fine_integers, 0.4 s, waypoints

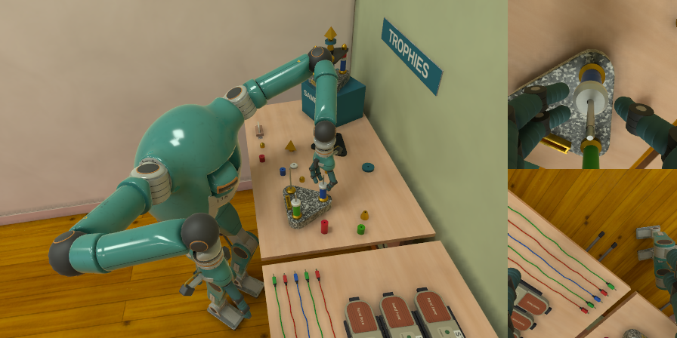R 433 -382 307, 0 1 -100, -99 14 0, 126, tips 0 -75 146, 12 74 147, -12 74 147. L 412 219 129, -1 0 -100, 91 -42 0, 40, tips 0 29 146, 12 -29 147, -12 -27 147. Base. Camera 791 -642 1056, -47 58 -66, 83 54 -11
43253,-38234,30711,-20544,23669,57,12610,0,-7489,14559,1152,7362,14674,-1152,7363,14674,41205,21925,12881,-26436,-16942,77,3973,0,2876,14585,1151,-2871,14695,-1152,-2742,14669,0,0,0

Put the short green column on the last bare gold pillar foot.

43257,-38246,30739,-20542,23669,54,12610,0,-7487,14560,1152,7360,14675,-1152,7360,14675,43195,21512,19088,-26441,-16929,65,4439,0,3135,14577,1152,-3095,14687,-1152,-3005,14661,-8,-2,0
